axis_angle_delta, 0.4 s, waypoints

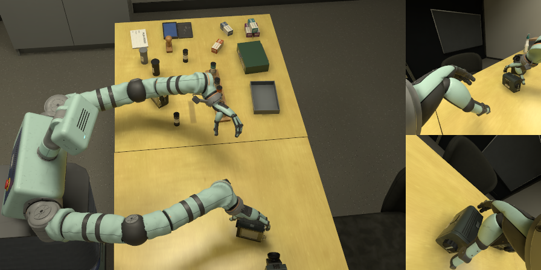R 829 -257 819, 5 -5 -100, 93 -35 6, 81, tips 13 -23 96, 17 104 95, 4 102 98. L 786 39 945, -7 -67 -74, -92 32 -21, 62, tips 13 -2 105, 17 -76 106, 3 -76 105. Camera 565 -933 2258, 8 59 -80, 99 -11 2

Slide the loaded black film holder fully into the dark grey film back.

right position: -0.1 0.0 1.6; thumb: 0.0 0.0 0.0; index: 0.0 -0.2 0.1; middle: 0.0 0.0 0.0
left position: 0.0 0.0 0.0; gripper: 6.2; thumb: 0.0 0.0 0.0; index: 0.0 0.0 0.0; middle: 0.0 0.0 0.0
